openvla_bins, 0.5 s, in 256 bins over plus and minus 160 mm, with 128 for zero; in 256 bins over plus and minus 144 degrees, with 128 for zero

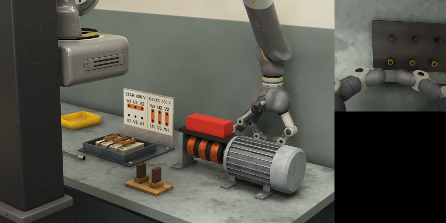R 308 92 1663, 2 96 29, -77 -17 62, 13, tips 0 -19 158, 30 125 157, 0 17 160, -30 125 157. Base. Camera 573, 1 -97 -26

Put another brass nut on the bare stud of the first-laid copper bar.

128 143 132 128 128 128 21 128 128 128 128 128 128 128 128 128 128 128 128 128 128 128
